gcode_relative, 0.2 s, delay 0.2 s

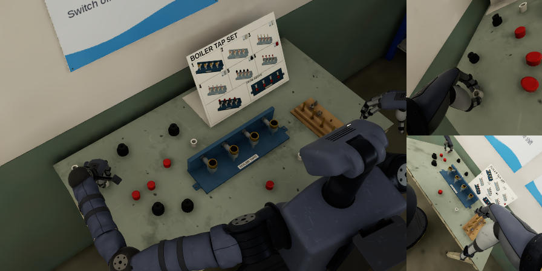R 230 -330 1098, 0 0 -100, 82 57 0, 96, tips 15 -12 123, 21 106 124, 4 106 125, -13 107 122, -28 104 102. L 566 500 831, 0 0 -100, -87 49 0, 15, tips 15 -31 125, 24 -62 125, 7 -62 126, -9 -40 64, -21 -39 57. Base. Camera -253 512 2139, 53 -25 -81, -43 -90 0

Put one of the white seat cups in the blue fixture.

T2 G91 G1 X-10.0 Y-26.6 Z19.0 A0.0 B0.0 C-0.7 S0.5
T2 M100 (ring) 0.2 0.1 -2.6
